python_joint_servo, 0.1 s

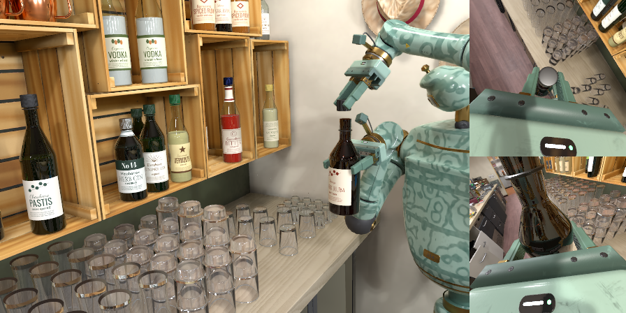R joints 52 -14 -36 134 114 138 144, 463 -9 368, 93 27 -23, 28 -96 1, 78. L joints 153 9 -95 80 -107 105 -146, 453 -11 530, 68 -6 -74, -9 -100 1, 33. Torso joints 364. Camera 1080 865 630, -34 -92 -21, -93 36 -6
right.servo_j([0.913, -0.236, -0.622, 2.340, 1.998, 2.401, 2.518])
right.gripper.move(0.078)
left.servo_j([2.677, 0.163, -1.657, 1.396, -1.865, 1.834, -2.555])
left.gripper.move(0.033)
torso.move(0.364)

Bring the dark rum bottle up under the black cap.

right.servo_j([0.918, -0.238, -0.622, 2.340, 1.990, 2.410, 2.512])
right.gripper.move(0.068)
left.servo_j([2.678, 0.163, -1.656, 1.399, -1.866, 1.834, -2.553])
left.gripper.move(0.027)
